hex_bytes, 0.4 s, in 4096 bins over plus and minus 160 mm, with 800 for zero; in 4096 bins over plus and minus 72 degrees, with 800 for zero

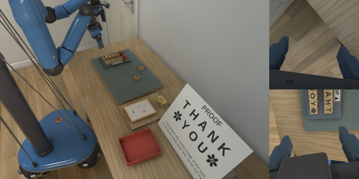R -224 616 1046, 6 94 33, 52 25 -81, 94. L -252 659 1365, 9 100 3, -44 7 -89, 94. Camera 817, 0 70 72, 100 0 0

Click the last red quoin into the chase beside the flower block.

done
